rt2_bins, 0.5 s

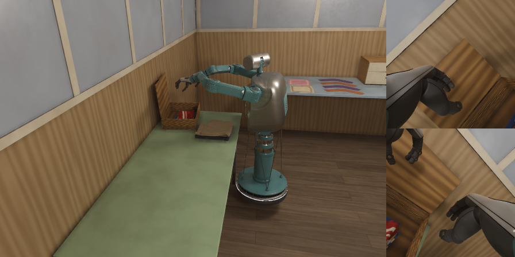R 697 -90 286, 41 5 -91, 91 11 41, 35, tips 15 22 124, 21 72 126, 4 72 125. L 726 127 307, 48 2 -88, -88 -5 -48, 38, tips 15 -20 124, 21 -73 126, 4 -73 125. Base. Camera -297 2243 1040, 36 -83 -43, -92 -38 -3

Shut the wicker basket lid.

0 108 149 153 125 146 139 164 128 127 128 128 129 128 128 128 128 150 179 160 130 111 147 129 128 130 128 128 126 128 128 126 128 128 128 128
